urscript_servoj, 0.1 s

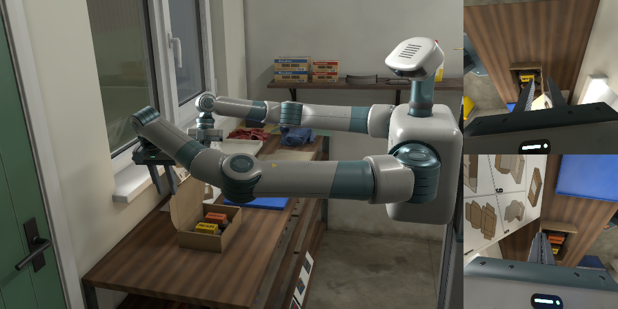R joints 87 17 -68 52 90 -95 -53, 787 -110 176, 0 31 -95, -100 3 1, 2. L joints 92 23 -67 50 92 -100 -56, 788 192 240, 1 -31 -95, 100 8 -2, 35. Torso joints 644. Base. Camera 166 1353 821, 31 -89 -34, -95 -31 -6
servoj([1.5171, 0.3040, -1.1836, 0.9123, 1.5653, -1.6512, -0.9329]) # right
rq_move(251) # right
servoj([1.6077, 0.4014, -1.1690, 0.8739, 1.6052, -1.7512, -0.9773]) # left
rq_move(186) # left
set_torso([0.644])
set_base([0.000, 0.000, 0.0000])

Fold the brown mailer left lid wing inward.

servoj([1.5177, 0.3026, -1.1842, 0.9111, 1.5652, -1.6511, -0.9328]) # right
rq_move(255) # right
servoj([1.5929, 0.4021, -1.1709, 0.8856, 1.6000, -1.7376, -0.9713]) # left
set_base([0.000, 0.000, -0.0001])
